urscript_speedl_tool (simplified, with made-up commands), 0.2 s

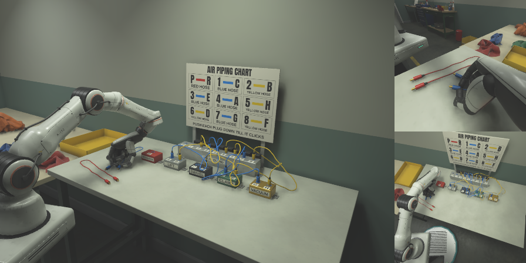R -367 595 1287, -6 87 -50, -99 1 13, 0, tips 25 51 155, 26 79 157, 9 64 89, -14 61 79, -31 60 72. Base. Camera 596, 0 30 95, 100 -1 0

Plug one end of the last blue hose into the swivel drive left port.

speedl(in_tool([0.000, 0.000, 0.000, 0.00, 0.00, 0.00]), a=5)
rq_move(255)
set_thumb([0.000, 0.000, 0.000])
set_index([0.000, 0.000, 0.000])
set_middle([0.000, 0.000, 0.000])
set_ring([0.000, 0.000, 0.000])
set_little([0.000, 0.000, 0.000])
set_base([0.000, 0.000, 0.00])
